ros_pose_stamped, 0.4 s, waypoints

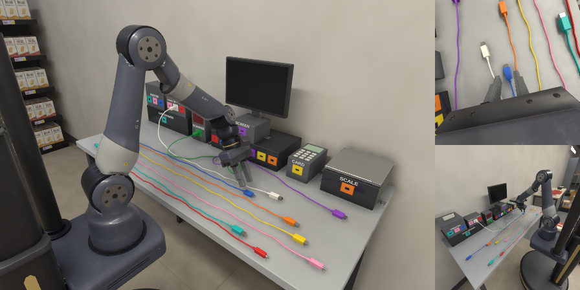R 437 -179 51, 1 -46 -89, -100 -2 0, 29. Base. Camera -187 -618 551, 67 60 -44, 67 -74 0
pose: {position: {x: 0.4367, y: -0.1792, z: 0.0510}, orientation: {x: 0.692, y: -0.681, z: 0.168, w: 0.167}}
gripper: {position: 0.0288}
base: {forward: 0.0000, left: 0.0000, turn_left: 0.000}

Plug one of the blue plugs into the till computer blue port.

pose: {position: {x: 0.4373, y: -0.1900, z: 0.0154}, orientation: {x: 0.692, y: -0.681, z: 0.170, w: 0.171}}
base: {forward: -0.0001, left: 0.0000, turn_left: 0.000}
